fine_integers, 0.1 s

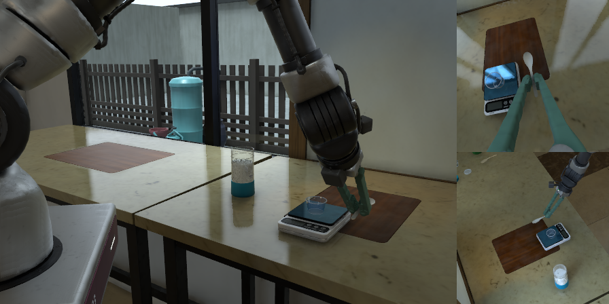R 612 216 994, 46 46 -76, 70 -71 -1, 5. Camera 271 -488 1290, 12 96 -24, 99 -13 -2
61171,21590,99439,-25182,-10273,-9243,480

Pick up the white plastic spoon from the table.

59989,23114,104145,-24518,-11890,-8243,31
